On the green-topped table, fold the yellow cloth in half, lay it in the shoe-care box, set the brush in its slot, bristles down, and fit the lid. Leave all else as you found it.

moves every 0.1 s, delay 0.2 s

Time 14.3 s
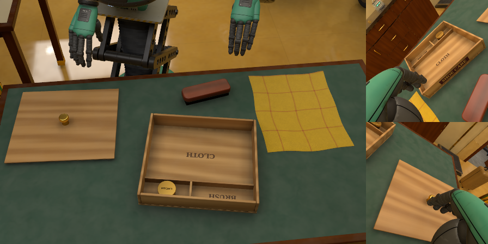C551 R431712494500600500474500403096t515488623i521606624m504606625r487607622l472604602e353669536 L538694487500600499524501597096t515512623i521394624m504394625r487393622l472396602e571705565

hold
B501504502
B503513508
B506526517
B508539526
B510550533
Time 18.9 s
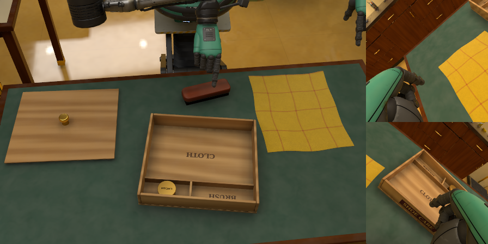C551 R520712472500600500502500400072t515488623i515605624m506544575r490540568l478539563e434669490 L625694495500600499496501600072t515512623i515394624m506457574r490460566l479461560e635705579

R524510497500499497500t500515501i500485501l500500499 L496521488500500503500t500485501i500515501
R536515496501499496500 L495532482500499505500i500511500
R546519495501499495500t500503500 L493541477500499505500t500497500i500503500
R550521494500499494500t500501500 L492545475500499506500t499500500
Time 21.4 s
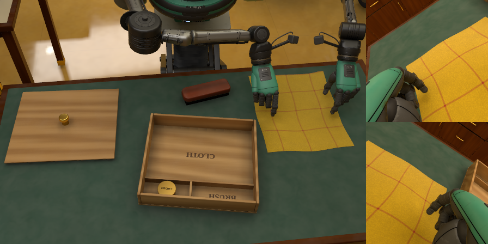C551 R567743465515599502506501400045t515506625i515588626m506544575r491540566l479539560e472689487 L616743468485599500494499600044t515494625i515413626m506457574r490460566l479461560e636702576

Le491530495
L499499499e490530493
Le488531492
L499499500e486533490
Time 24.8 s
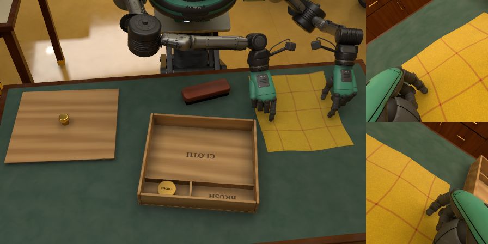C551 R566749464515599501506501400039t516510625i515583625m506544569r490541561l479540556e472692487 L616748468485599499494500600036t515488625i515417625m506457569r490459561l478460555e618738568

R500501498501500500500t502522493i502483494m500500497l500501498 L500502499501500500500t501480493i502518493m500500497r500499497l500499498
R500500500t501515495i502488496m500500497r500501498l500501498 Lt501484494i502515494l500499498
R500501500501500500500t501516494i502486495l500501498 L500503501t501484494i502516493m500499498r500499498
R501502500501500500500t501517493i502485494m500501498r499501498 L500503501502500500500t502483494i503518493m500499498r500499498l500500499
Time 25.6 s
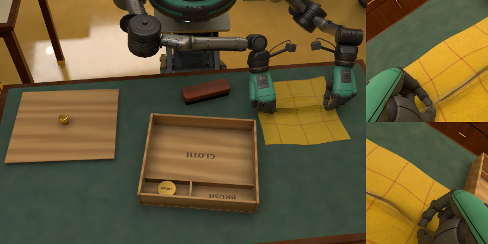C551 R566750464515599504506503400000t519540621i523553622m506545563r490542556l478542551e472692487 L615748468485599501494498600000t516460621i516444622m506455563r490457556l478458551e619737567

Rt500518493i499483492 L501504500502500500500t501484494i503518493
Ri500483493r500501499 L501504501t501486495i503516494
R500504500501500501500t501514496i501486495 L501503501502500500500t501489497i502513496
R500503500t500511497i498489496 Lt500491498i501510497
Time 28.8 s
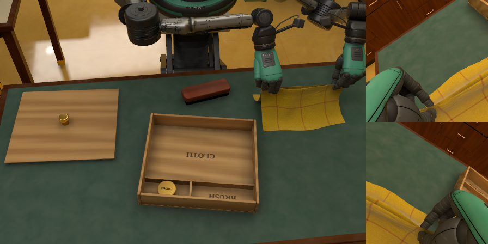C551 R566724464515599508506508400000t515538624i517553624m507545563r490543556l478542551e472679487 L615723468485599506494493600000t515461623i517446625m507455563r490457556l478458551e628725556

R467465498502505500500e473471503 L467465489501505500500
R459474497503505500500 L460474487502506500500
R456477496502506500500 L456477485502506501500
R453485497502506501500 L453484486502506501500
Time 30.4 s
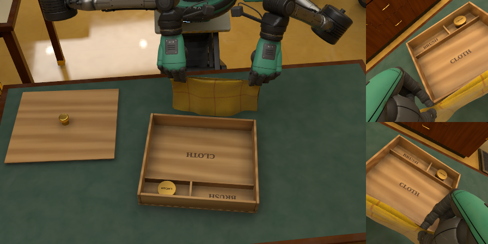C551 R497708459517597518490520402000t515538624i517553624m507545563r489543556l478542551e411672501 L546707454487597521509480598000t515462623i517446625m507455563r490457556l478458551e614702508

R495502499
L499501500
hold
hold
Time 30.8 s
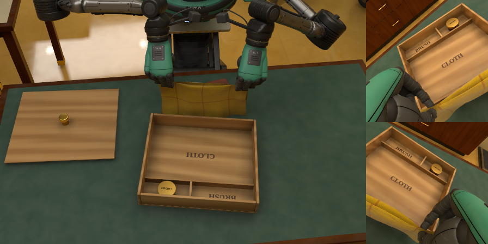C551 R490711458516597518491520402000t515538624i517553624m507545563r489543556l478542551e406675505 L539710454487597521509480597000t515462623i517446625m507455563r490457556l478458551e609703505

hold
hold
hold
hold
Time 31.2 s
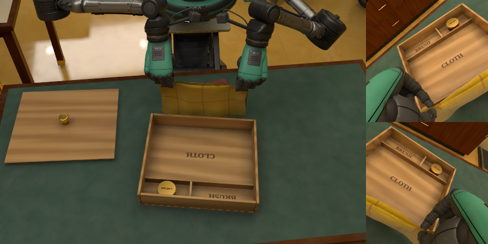C551 R490711458516597518491520402000t515538624i517553624m507545563r489543556l478542551e406675505 L539710453487597521509480598000t515462623i517446625m507455563r490457556l478458551e609703505

hold
hold
hold
R499501495 L500500495
R499502489 L500501489
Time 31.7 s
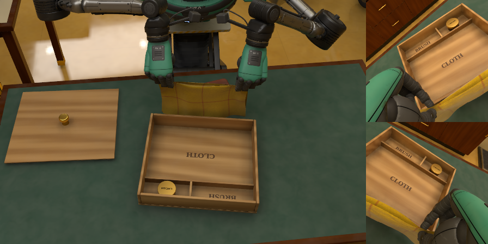C551 R490711458516597518490520402000t515538624i517553624m507545563r489543556l478542551e406675505 L539710453487597521509480597000t515462623i517446625m507455563r490457556l478458551e610703505

R499504478 L499504478
R498505470 L498506469
R498508464 L498509463
R498511463500500499500 L498511463
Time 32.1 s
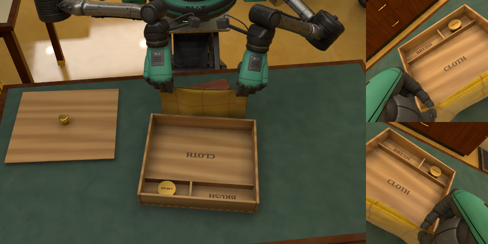C551 R489712452516597518490520402000t515538624i517553624m507545563r489543556l478542551e407675504 L539712448487597522509479597000t515462623i517446625m507455563r490457556l478458551e608703504

R498515464 L498515464
R497518465 L498518465499500501500
R497521466 L497521465
R498523467 L497523466
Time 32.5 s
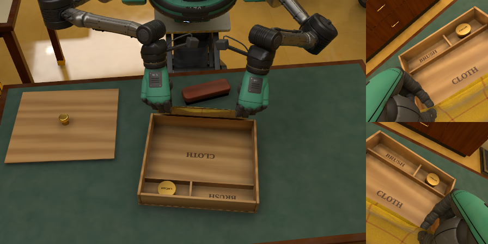C551 R488717437517597519491521403000t515538624i517553624m507545563r489543556l478542551e411678500 L537717433487597522510479597000t515462623i517446625m507455563r490457556l478458551e601703499

R498525468 L497524468e485500493
R498526470 L498526471
R498527474 L498526474
R499527478 L498528477
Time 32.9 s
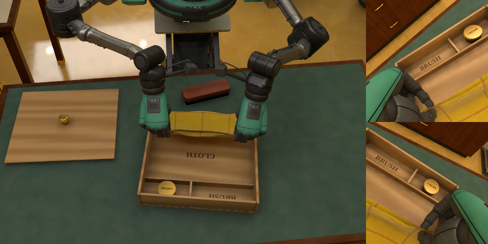C551 R486727424517597519491521403000t515538624i517553624m507545563r489543556l478542551e416682496 L536726419487597522510479597000t515462623i517446625m507455563r490457556l478458551e594704496

R499526482 L498526482
R499523486 L499523486
R500517491 L499517491
R500510495 L499511495
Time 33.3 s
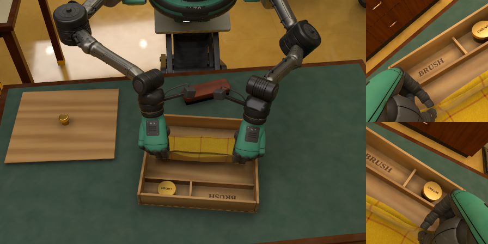C551 R485738415517597519491521403000t515538624i517553624m507545563r489543556l478542551e421686493 L535737411487597522510479597000t515462623i517446625m507455563r490457556l478458551e588705494

R500504498 L500505498
hold
hold
hold
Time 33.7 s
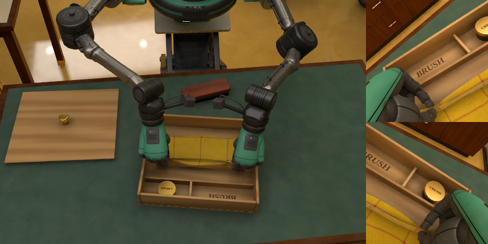C551 R485742413517597519491520403000t515538624i517553624m507545563r489543556l478542551e423688492 L535741408487597522510480597000t515462623i517446625m507455563r490457556l478458551e586706494

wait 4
Rt501507498i501496499r500500501 Lt501495499i501505498m500500501r500500501
R500498501t500494500i499508501m500499505r500500503l501499503 L500498500t500511501i499489501m500502503r500500503l501502503
Rt500480501i498522502m500499509r501498508l501498507 Lt499529502i498475502m500500506r500502508l501502506
R500498500t500475501i498523501m500499506r500499506l500498505 Lt499534501i498470502m500501506r500501506l501502507
R500499498i499518500r500499503 L499499499i499474499
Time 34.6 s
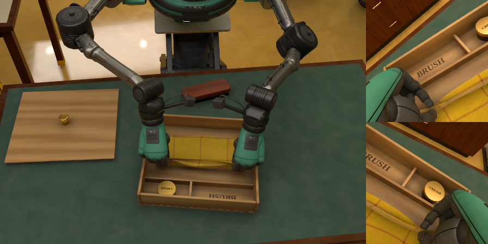C551 R485742413517597518491520403000t515536624i516557625m507544566r490542558l478541553e423688492 L535741408486597521510480597003t516466624i516441625m507456565r490458558l478459553e586706494

R500497495m499500502r500500502l500500502 L499498496m499500506r500500502l500501503
R500494491m499500504r500500502 L499494491r500500502
R500490488r500500502 L499490488l500500501
R499483488m500500502r500500502l501500501 L499481487m500500501r500501501
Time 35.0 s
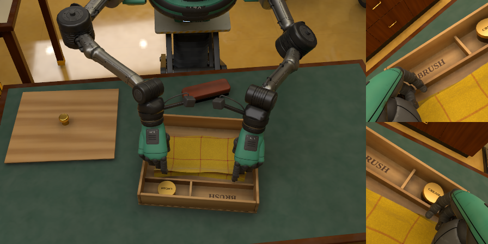C551 R485741412517597519491520403033t515514625i515580625m506543572r490541564l478539558e423688492 L535740407487597521510480597047t515496625i515410625m506457573r490459564l479461559e585706493

R499475491r500499501 L499475491r500501501
R496470497499500501500 L498472501499499499500
R493471506498500501500 L495474514498497498500
R487476518498500502500 L493482531497494497500
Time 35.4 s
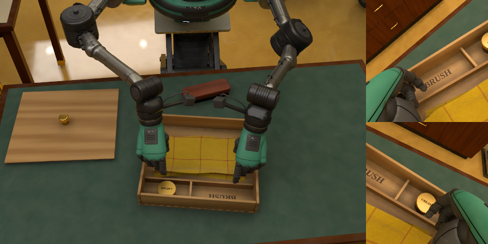C551 R485735408517597519491521403034t515513625i515580625m506543574r490541566l479539559e427686491 L535734403486597522510479597049t515497625i515409625m506456574r490460565l479461560e580700491

R482481527497500502500 L490490545496492496500e532512512
R479485533497500503500 L489496555496491495500e532513514
R478487535497500503500 L488497559496490495500e526511513
R478487536497500503500 L487497560496490496500e519510511
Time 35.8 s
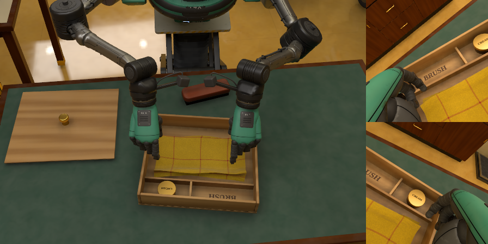C551 R480725413515598516490517402034t515513625i515580625m506543574r490540566l479539559e420682494 L532726413488598516502484599049t515497625i515409625m506456575r490460566l479461560e588702493

R477487536497499503500 L487497560496490496500e512508508
R477488536497499503500 L488497560496490495500e506506505
R478487536497499503500 L488497559496490495500e503498501
R478487535497500503500 L488499558497491495500e502485497
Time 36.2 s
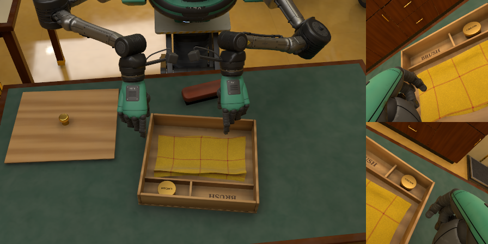C551 R471719429510599510490511401034t515513625i515580625m506543574r490540566l479539559e406680504 L527725439493600507485492599049t515497625i515409625m506456575r490460566l479461560e597706498

R477485535497500503500 L488500557497492495500e500475494
R477481534497500503500 L488504554498494496500e498471493
R476478533497499504500 L489508550499496498500e496472493
R477476531498499504500 L490513545501498499500e495476494
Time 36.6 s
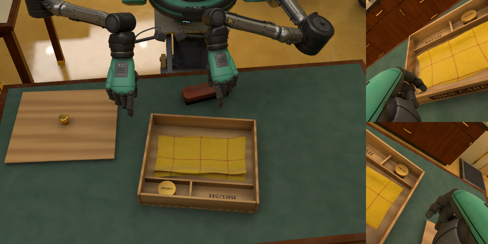C551 R462713443506600505490505401034t515513625i515580625m506543574r490540566l479539559e396679516 L523725462499600500473500596049t515497625i515409625m506456575r490460566l479461560e598702497

R479477528498500503500 L492514540e493479495
R484481521498500502500 L493511530e493481496
R489487514499500502500 L496507520e494484497
R494493507 L498503509e496490498
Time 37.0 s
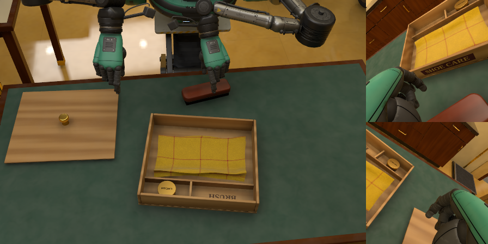C551 R453704455501600500490501401034t515513625i515580625m506543574r490540566l479539559e389678527 L520730480500600499471501596049t515497625i515409625m506456575r490460566l479461560e596692495

R498498502
R500500500500500500500 L500500500
hold
hold
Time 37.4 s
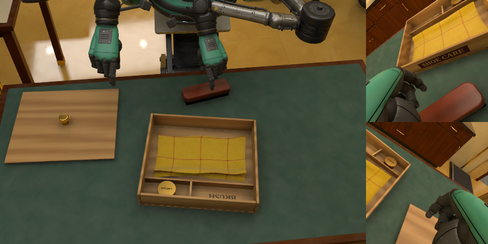C551 R451702458500600500490500401034t515513625i515580625m506543574r490540566l479539559e388679531 L519731483500600500471500596049t515497625i515409625m506456575r490460566l479461560e595688494

R500499500
Lt500498500i500504500
L499505500t500493500i500509500e499498500
L499511500t500489500i500513500e499496500
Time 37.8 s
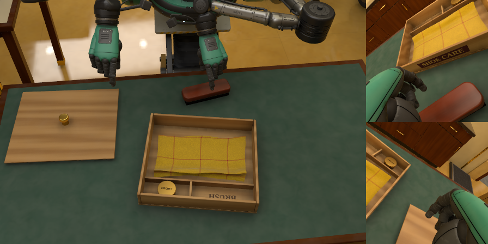C551 R451702458500600500490500401034t515513625i515580625m506543574r490540566l479539559e388679531 L519731483500600500471500596049t515497625i515409625m506456575r490460566l479461560e595688494

L499520499t500489500i500513500e498491500
L499526499500499500500t500490500i500505500e497488499
L499523499t500493500i500505500e495489499
L499516499t501498499i501506499m500500499e496493499
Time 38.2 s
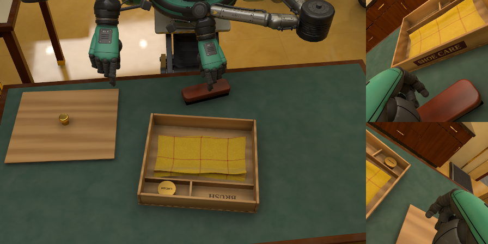C551 R451702458500600500490500400034t515513625i515580625m506543574r490540566l479539559e388679531 L518735483500600500471500596032t515487625i515422625m506456574r490460566l479461560e595686494

L500511501t501497499i501508499m500500497r500500498l500500498
L500510501r500500497
Lm500500497l501500497
hold
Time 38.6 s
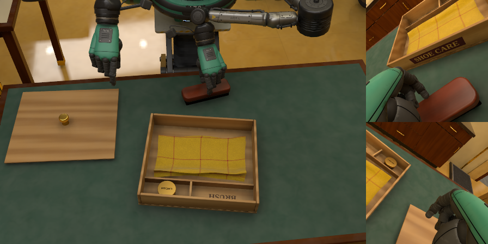C551 R451702459500600500490500400034t515513625i515580625m506543574r490540566l479539559e388678531 L518740482500600498470502595027t514483624i514426624m506457572r490460564l478461559e594682494

hold
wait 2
L500506501e500498500
L500501501e499491501
L500490499e500483502
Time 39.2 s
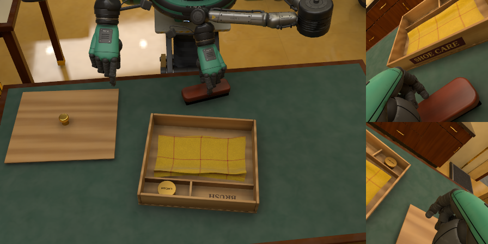C551 R451702458500600500490500401034t515513625i515580625m506543574r490540566l479539559e388678531 L518740482500600498470502595027t514484624i514426624m506457570r491460563l479461556e593682494

L500478496t501495500i501507500m500500499r499499499l500499499e502481504
L501468488500501500500t501495500i501506500
L502465479499502500500t500500501i500495501m500501503r500500502l500500503
L503475469498504499500r500501503l500500503
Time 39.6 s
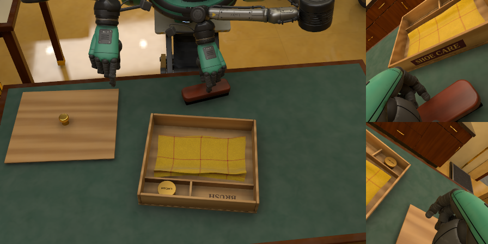C551 R451702458500600500490500401034t515513625i515580625m506543574r490540566l479539559e388679531 L518737482500600500470500595021t515480624i515432624m506457570r490460562l479461556e594676494

L502488475r500501503l500500502
Lm500499502r500500502l500500501
hold
hold
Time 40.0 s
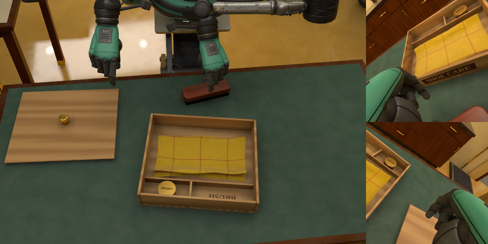C551 R451702458500600500490500400034t515513625i515580625m506543574r490540566l479539559e388678531 L519726472501600498474502596022t515480625i515427625m506458573r490460565l479460559e597672497

L500500502t500504499i500496500
L500502504t500509499i500491500
L500504507501499500500t500514500i500486500
L499506510t500514500i500487500
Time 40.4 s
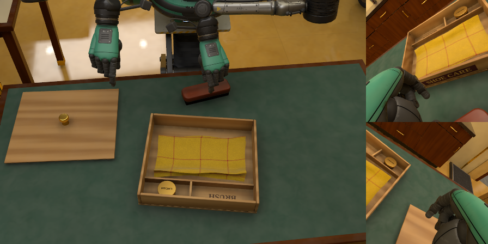C551 R451702458500600500490500400034t515513625i515580625m506543574r490540566l479539559e388678531 L518726472501600498474502596024t515480625i515426625m506457574r490460566l478460559e597672497

L499506511t500509500
L499506512500499500500
L499506512501498501500
L499507512
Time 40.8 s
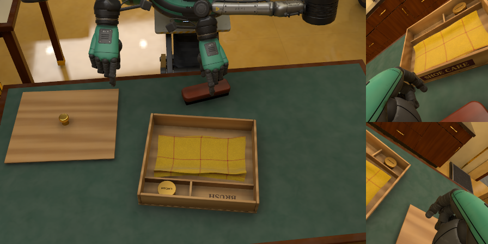C551 R451702458500600500490500401034t515513625i515580625m506543574r490540566l479539559e388678531 L518728475501600498473502596047t515496624i515410625m506457574r490460566l478460559e596673496

L499507512e497498499
L499508511500499500500e495493499
L499510509e495491499
L500515507501499500500e495499498
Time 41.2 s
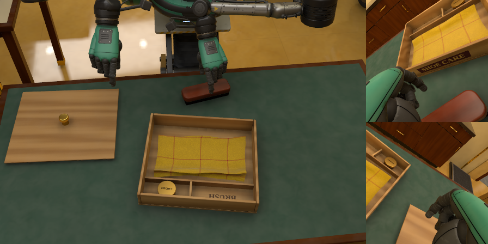C551 R451702458500600500490500401034t515513625i515580625m506543574r490540566l479539559e388678531 L518731479500600499471501596049t515497624i515410625m506457574r490460566l478460559e595674495

L500519504e497506497
L501522502e497509497
L500518501
L500513501
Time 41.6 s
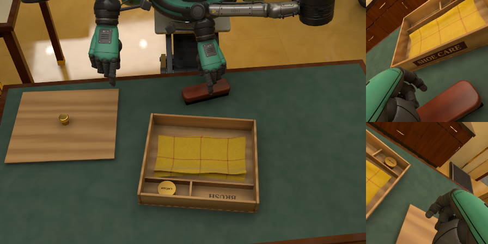C551 R451702458500600500490500401034t515513625i515580625m506543574r490540566l479539559e388679531 L518737483500600500470500595049t515497624i515410625m506457574r490460566l478460559e593674495

L500506500
hold
hold
L500500500
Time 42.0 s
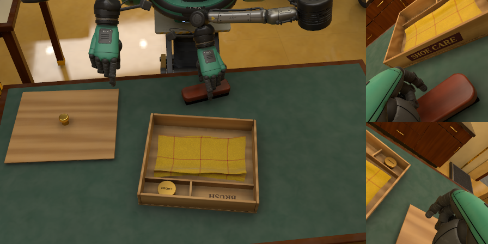C551 R451702458500600500490500400034t515513625i515580625m506543574r490540566l479539559e388679531 L518743483500600500470500595049t515497624i515410625m506457574r490460566l478460559e592676494

hold
Lt500493500i500507500
Lt500488500i500512500
Lt500487500i500513500
Lt500489500i500511500
Lt500501500i500501500
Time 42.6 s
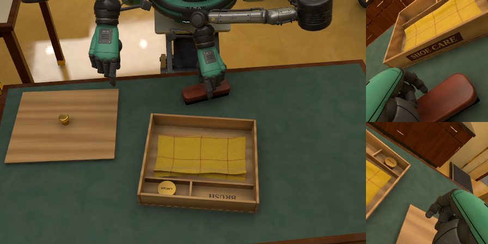C551 R451702458500600500490500400034t515513625i515580625m506543574r490540566l479539559e388679531 L518743483500600500470500595040t515491624i515416625m506457574r490460566l478460559e592676494

Lt500494499i500508499m500500499r500500499l500500499
Lt501485498i501516497m500500497r500500497l500500497
Lt501480497i502520496l501500497
Lm500500497r500500497
Lt502477496i503522496m500500497r500500497l501499498
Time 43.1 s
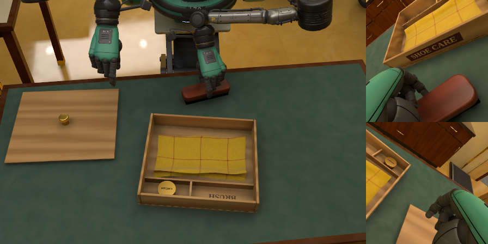C551 R451702458500600500490500400034t515513625i515580625m506543574r490540566l479539559e388679531 L518743483500600500470500595031t515485624i515423625m506457573r490460565l478460558e592676494

Lm500500497l500499498
Lm500500497r500500497l500500498
Li502522495m500500497l500500498
L500499500m500500497r500499497l500499498
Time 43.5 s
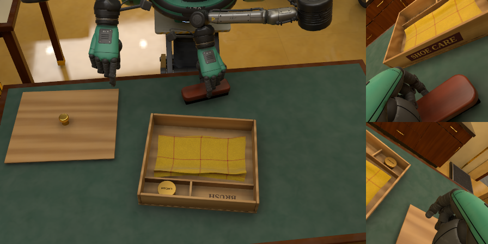C551 R451702458500600500490500401034t515513625i515580625m506543574r490540566l479539559e388679531 L518743483500600500470500595030t515484624i516423625m506457569r490460561l479460555e592676494

L500496500
L500490500m500499498l500499498
L500480498m500499498r500499499
L500471496
